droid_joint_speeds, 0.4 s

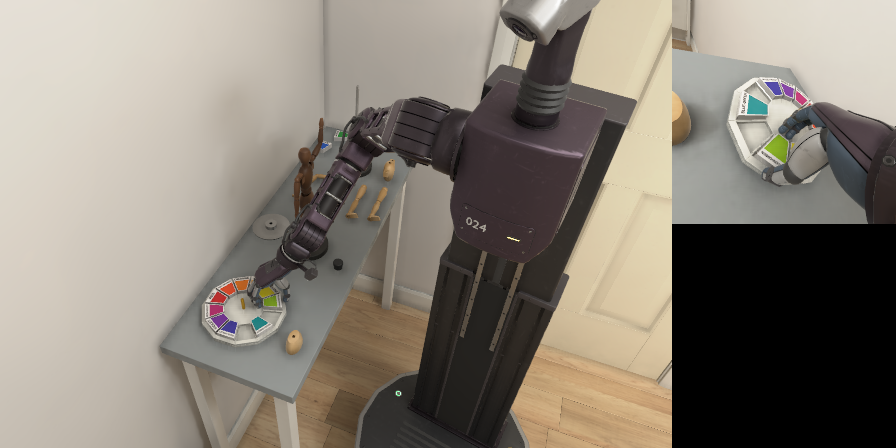R joints -53 36 15 104 -1 -34 74, 181 -439 27, 5 5 -100, 68 -73 0, 50, tips 13 8 105, 20 70 106, 5 70 105, -8 35 51, -18 33 46. Torso joints 823. Base. Camera 785 115 1042, -61 -38 -69, -53 85 0

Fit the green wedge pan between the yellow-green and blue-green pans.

[-0.08, -0.03, 0.07, 0.16, -0.01, -0.11, 0.01, 0.38, 0.000, 0.003, 0.000, 0.000, 0.000, 0.000, 0.000, 0.000, 0.000, 0.000, -0.002, 0.004, 0.002, 0.000, 0.008, 0.000, 0.000, 0.000, 0.000]
